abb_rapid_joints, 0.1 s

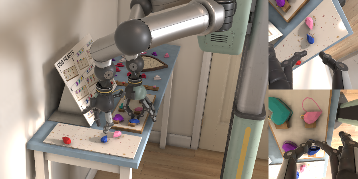R joints 72 -1 -109 92 -69 -14 0, 344 80 835, -8 4 -100, -100 -5 7, 7, tips 0 -13 144, 23 78 145, 0 11 146, -23 83 143. L joints 89 58 -118 115 -60 -13 101, 430 292 892, 4 -4 -100, -73 68 -5, 33, tips 0 26 145, 23 -103 129, 0 -25 146, -23 -103 129. Torso joints 837. Base. Camera 77 1500 1669, 17 -88 -44, -97 -22 5
T_ROB_R: MoveAbsJ [72.2,-1.3,-109.3,92.1,-69.3,-14.4,-0.3], vmax, fine, tool0;
T_ROB_R: g_MoveTo 6.5;
T_ROB_R: Set_thumb [0.0,-13.1,144.2];
T_ROB_R: Set_index [23.0,77.9,144.8];
T_ROB_R: Set_middle [0.0,11.2,146.2];
T_ROB_R: Set_ring [-23.0,82.6,143.4];
T_ROB_L: MoveAbsJ [88.5,57.7,-117.8,114.9,-60.5,-13.5,100.7], vmax, fine, tool0;
T_ROB_L: g_MoveTo 33.5;
T_ROB_L: Set_thumb [0.0,26.2,144.9];
T_ROB_L: Set_index [23.0,-102.5,129.1];
T_ROB_L: Set_middle [0.0,-25.0,146.4];
T_ROB_L: Set_ring [-23.0,-102.7,129.1];
Set_torso [836.5];
Set_base [0.0,0.0,0.0];

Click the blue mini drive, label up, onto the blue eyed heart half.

T_ROB_R: MoveAbsJ [72.0,-1.3,-109.2,91.8,-68.8,-14.5,-0.7], vmax, fine, tool0;
T_ROB_R: g_MoveTo 0.0;
T_ROB_R: Set_thumb [0.0,-3.0,139.9];
T_ROB_R: Set_index [23.0,78.0,144.7];
T_ROB_R: Set_middle [0.0,-5.1,138.7];
T_ROB_R: Set_ring [-23.0,82.2,143.6];
T_ROB_L: Set_thumb [0.0,25.8,144.6];
T_ROB_L: Set_index [23.0,-103.1,129.4];
T_ROB_L: Set_middle [0.0,-25.1,146.3];
T_ROB_L: Set_ring [-23.0,-103.0,129.0];
Set_base [0.0,0.1,0.0];
